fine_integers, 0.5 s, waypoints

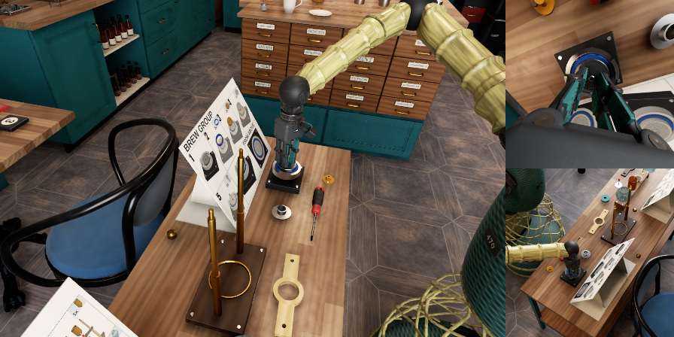R 637 -355 87, 1 -1 -100, 66 75 0, 20. Camera 613 496 718, 12 -77 -63, -98 -17 3
63694,-35464,8691,10982,29321,-31,2021

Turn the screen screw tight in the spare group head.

63952,-35076,8634,4547,31005,31,22
